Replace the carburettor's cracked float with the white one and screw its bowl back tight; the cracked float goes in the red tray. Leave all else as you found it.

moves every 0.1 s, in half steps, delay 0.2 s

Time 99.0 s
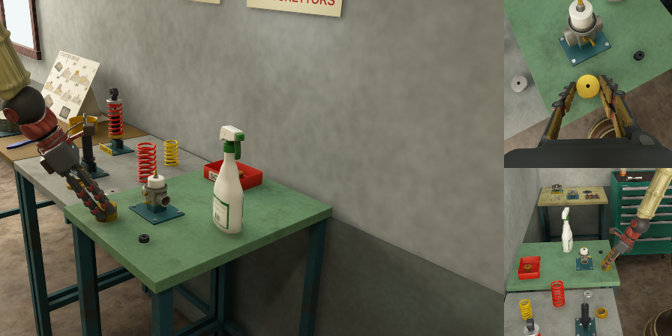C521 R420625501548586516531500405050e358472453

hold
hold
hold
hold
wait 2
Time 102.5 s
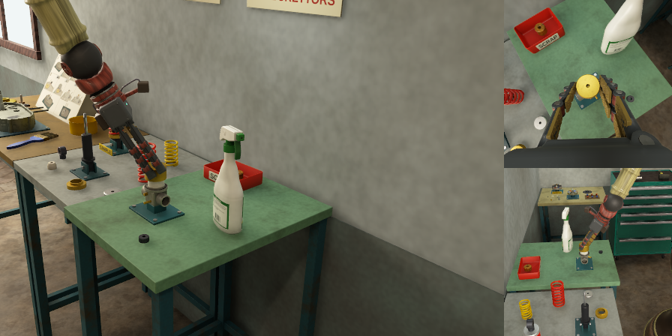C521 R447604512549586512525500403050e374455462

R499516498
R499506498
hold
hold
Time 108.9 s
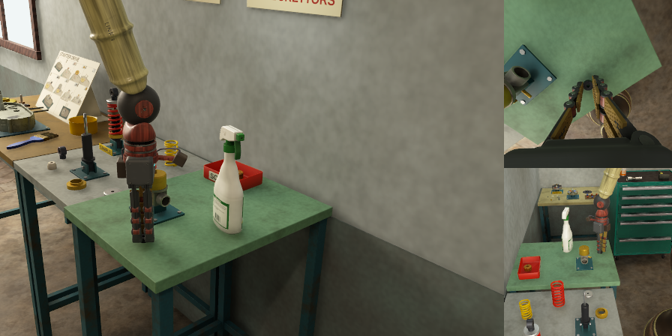C521 R449628477500600500513500401019e411463457

hold
R499484498
R499468498
R498448500
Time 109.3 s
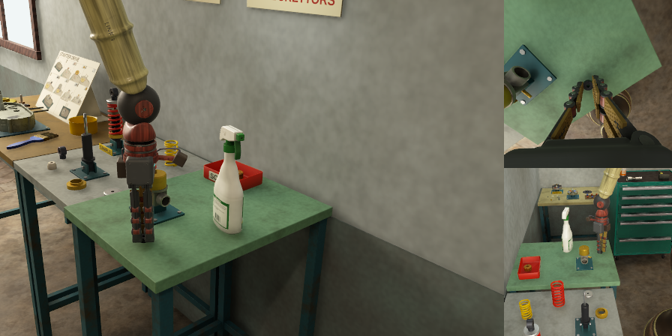C521 R449628477500600500513500401019e411463457

R498432500
R500414502
R499406504
R499406522500494502500
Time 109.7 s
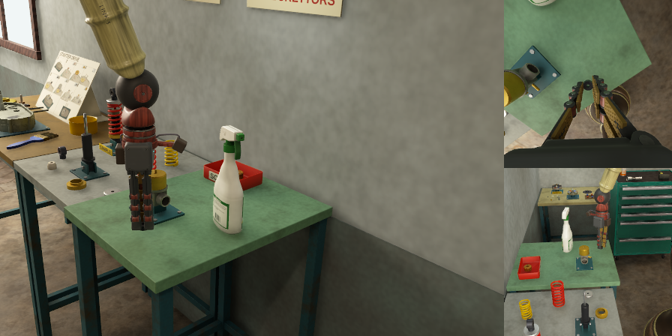C521 R449618477501600500513500401019e406455455

R498418543500486502500
R499444570500478500500
R500468591500472500500
R499486597500468502500
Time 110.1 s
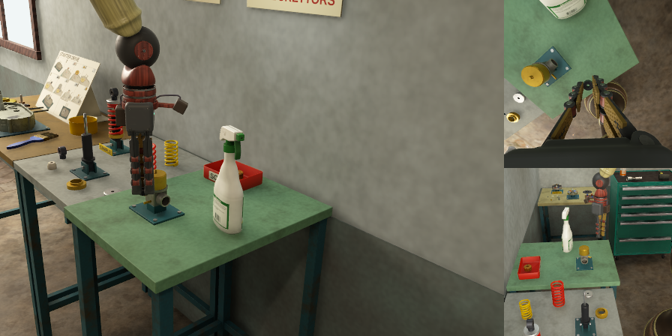C521 R449600482500600500518500402019e397444452

R499494595502468500500
R498498584502472500500
R497500569502478499500
R498508543502486499500
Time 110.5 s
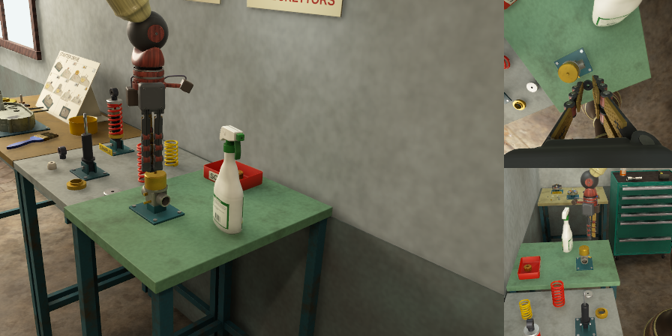C521 R449596502500600499540499408019e394446462

R498516518
R500512502502498500500
hold
hold
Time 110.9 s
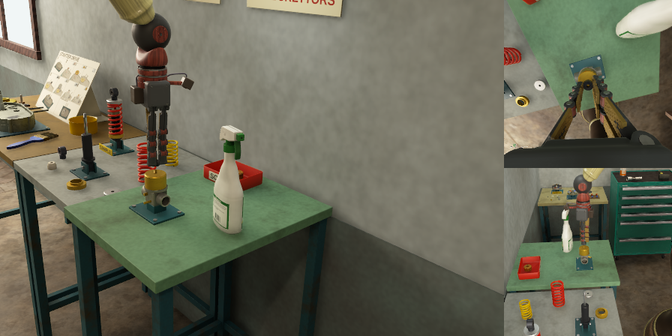C521 R449598513500600500550500413019e394450468

hold
hold
hold
hold
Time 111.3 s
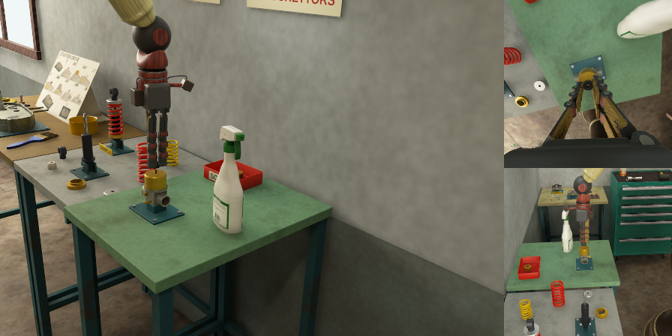C521 R449599513500600500550500413019e394451468

hold
R501496496
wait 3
R499504496
R499510496
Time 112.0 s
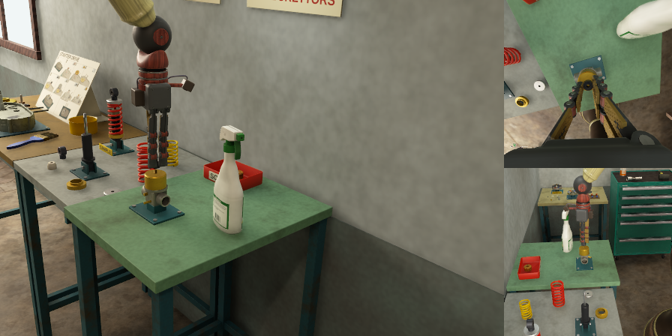C521 R449599513500600500550500413019e394451468

R499514496
R500512498
hold
R499502496
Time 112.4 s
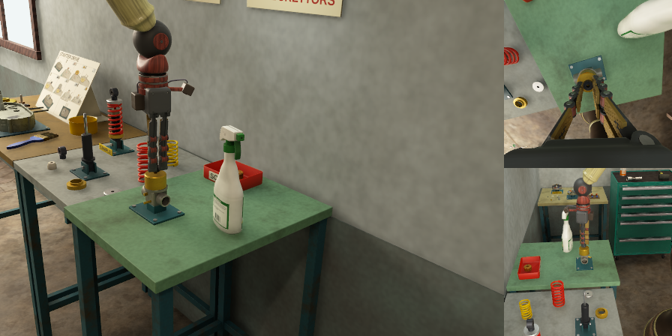C521 R449602513500600500550500413019e395452468

hold
hold
R499502496500532500500
R499502496500568500500
R499502496500592500500
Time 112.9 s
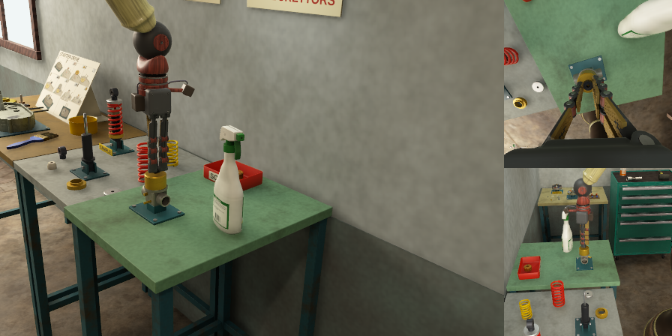C521 R449602513500600500550500413019e396453469

R499502498500604500500
R499502498500612500500
R499502498500614500500
R499502498500614500500
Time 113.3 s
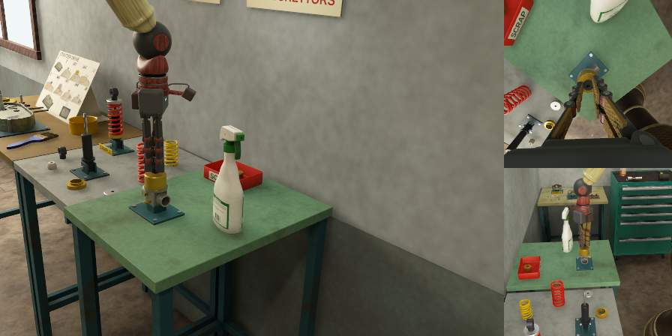C521 R449602513500600500491500400019e395453469

R499502498500612500500
R499502498500612500500
R499502498500612500500
R499502498500614500500
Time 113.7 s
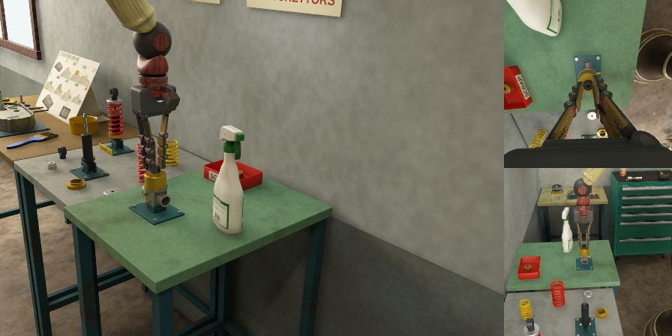C521 R449602513500600500420500440019e395453469

R499502498500614500500
R499502498500612500500
R499502498500612500500
R499502498500614500500
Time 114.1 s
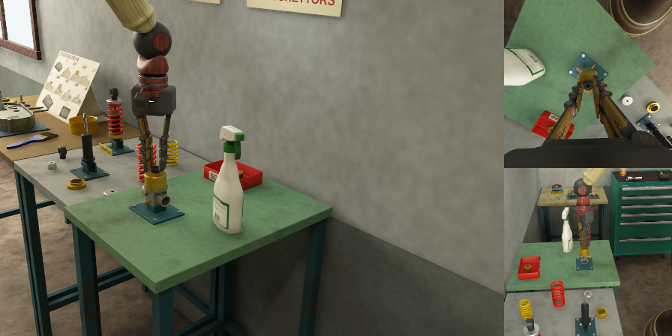C521 R449602512500600500402500518019e395453469

R499502498500614500500
R499502498500612500500
R499502498500612500500
R500502498500614500500
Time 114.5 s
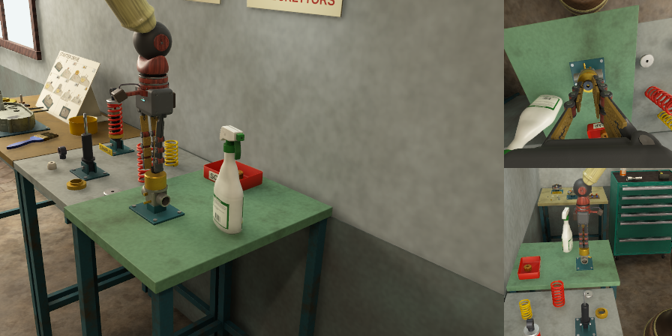C521 R449602512500600499447500585019e395453469

R500502498500614500500
R500502498500614498500
R500502498500612498500
R500502498500612500500
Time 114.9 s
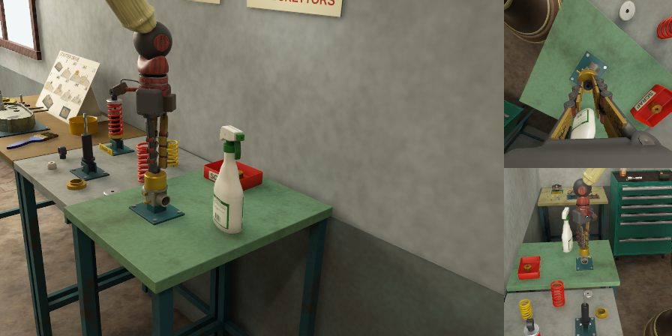C521 R449602512499600500527501596019e395453468

R500502498502614500500
R500500498502614499500
R500500498500612500500
R500500498500612500500
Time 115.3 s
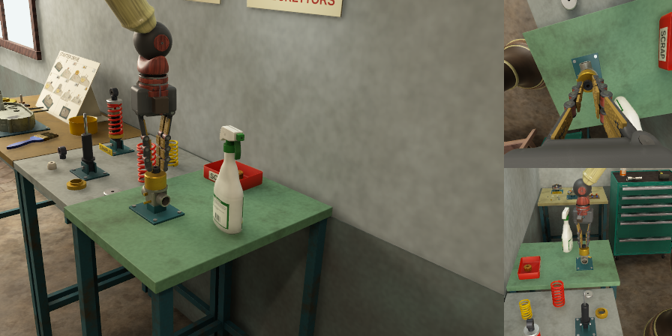C521 R449602513500600500589501545019e395454468

R501500496500612498500
R499500496500600498500
R499500496500582500510
R499500496500548500509
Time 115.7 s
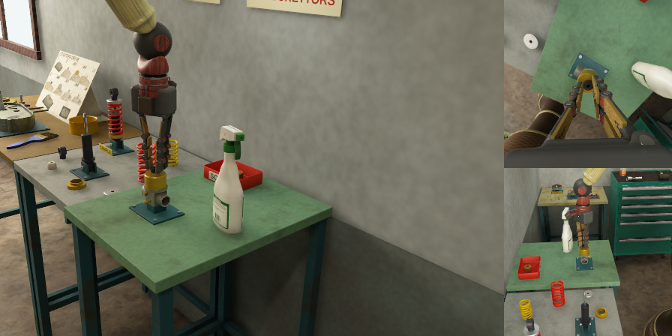C521 R449602513500600500594500465019e395454468

hold
hold
hold
R500498498
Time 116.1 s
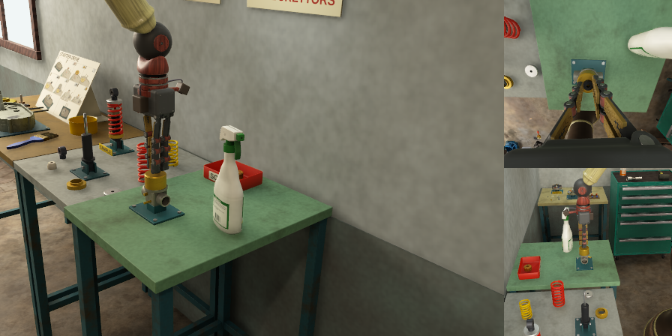C521 R449602513500600500574500433019e395453468

hold
hold
hold
R500496498500468500500
R500496498500434500500
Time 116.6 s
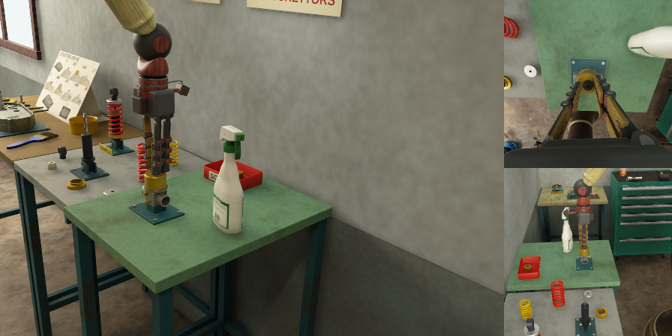C521 R449603512500600500574500433028e395454468

R499496498500410500500
R499496498500396500500
R499496498500390500500
R499496498500390500500
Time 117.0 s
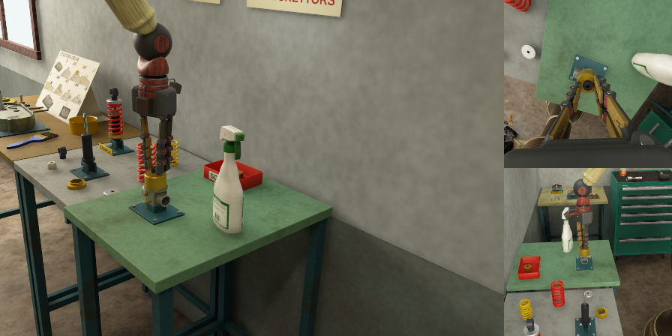C521 R449602513500600500595500469028e395454468

R499498498500390500500
R499498496500388500500
R499498496500388500500
R500496498500388500500
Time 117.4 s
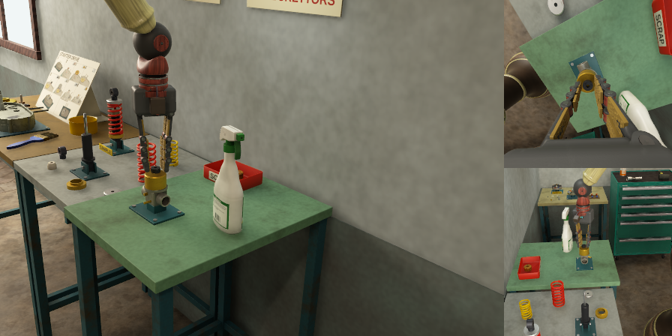C521 R449602513500600500588500548028e395454468

R500496498500388500500
R499496498500390500500
R499496498500390500500
R500494498500388500500
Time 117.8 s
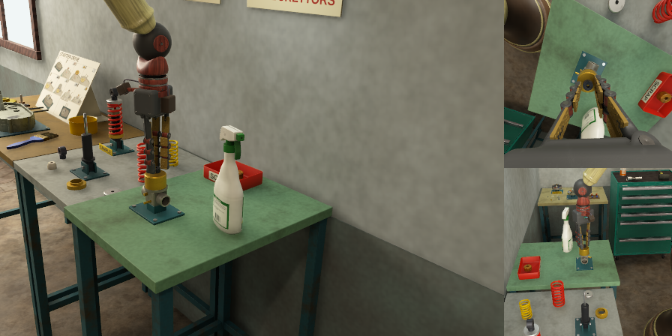C521 R449602513500600500523500597028e395454468

R500496498500388500500
R499496498500388500500
R499496498500390500500
R500496498500390500500
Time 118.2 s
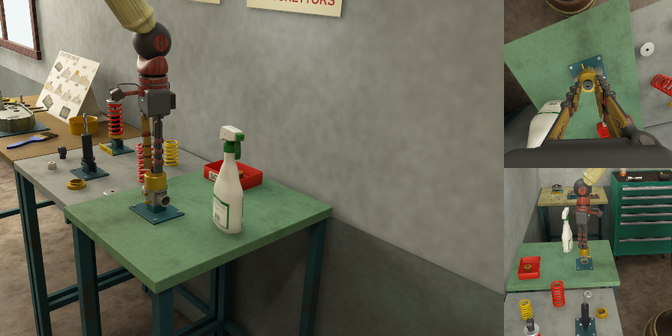C521 R449602513500600500444500583028e395454468

R500496498500388500500
R499496498500388500500
R499496498500388500500
R499496496500388500500
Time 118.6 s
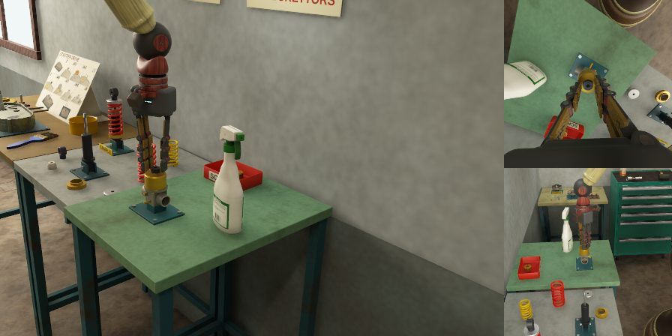C521 R449602513500600500401500515028e394454468

R501496496500390500500
R499498498500390500500
R499498498500388500500
R499496498500388500500
